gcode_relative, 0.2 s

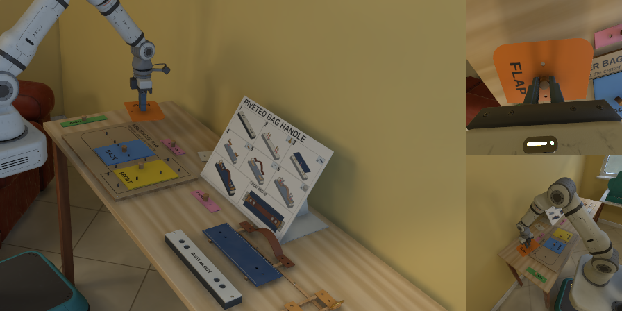R 585 -25 85, 1 0 -100, -39 -92 0, 18. Camera -551 -1620 955, 63 61 -47, 73 -68 9

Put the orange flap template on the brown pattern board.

G91 G1 X-25.9 Y-5.3 Z-0.4 A-0.1 B0.2 C16.4 S0.0
